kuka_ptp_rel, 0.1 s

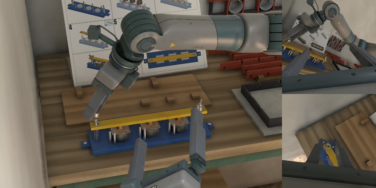R joints 69 -5 -73 76 -137 81 46, 697 206 104, 44 23 -87, 48 -88 0, 38. L joints -19 3 25 139 -88 60 -17, 436 195 190, 73 -67 14, -58 -49 64, 128. Torso joints 702. Base. Camera -112 658 740, 68 -49 -54, -60 -80 -1

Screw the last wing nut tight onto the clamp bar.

R: GRIP(28.8)
L: PTP_REL {A1 -0.01, A2 0.01, A3 0.04, A4 -0.02, A5 0.07, A6 0.00, A7 -0.03}
